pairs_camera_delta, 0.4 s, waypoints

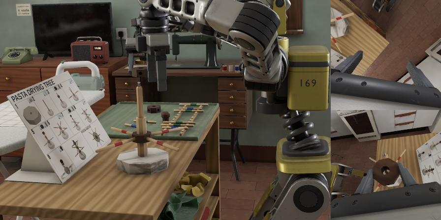R -76 -127 1751, -4 81 -59, -100 2 9, 58. L -21 -70 1350, 4 97 24, 22 23 -95, 110. Base. Camera 1391, -4 -97 -24

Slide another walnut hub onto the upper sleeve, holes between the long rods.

R: position x=-6 y=+21 z=-62 rotation rx=+0.1 ry=+0.0 rz=+0.0 grip=-10 | L: position x=+0 y=+0 z=+0 | base forward=+0 left=+0 turn_left=+0.0
